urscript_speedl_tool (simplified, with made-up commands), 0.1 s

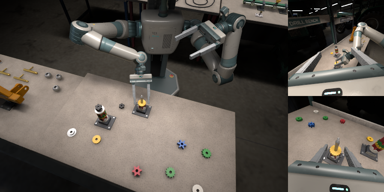R -10 767 474, 4 64 -77, -100 0 -6, 71. L 192 452 584, -90 26 -36, -37 -1 93, 128. Base. Camera 872, 0 83 56, 100 0 0

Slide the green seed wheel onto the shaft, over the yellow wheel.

right: speedl(in_tool([-0.014, -0.004, -0.054, 0.00, 0.00, 0.00]), a=5)
right: rq_move(114)
left: speedl(in_tool([0.000, 0.000, 0.000, 0.00, 0.00, 0.00]), a=5)
left: rq_move(0)
set_base([0.000, 0.000, 0.00])
